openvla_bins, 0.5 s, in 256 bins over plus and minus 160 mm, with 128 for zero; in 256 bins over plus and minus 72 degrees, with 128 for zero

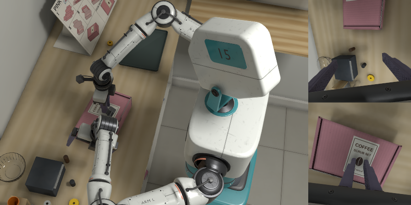R -199 20 1732, -3 53 85, 19 -83 52, 22. L -244 169 1537, -37 37 85, 91 35 24, 128. Base. Camera 2399, 2 -53 -85

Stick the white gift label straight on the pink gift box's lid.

136 136 136 128 128 128 45 128 128 128 128 128 128 254 128 128 128
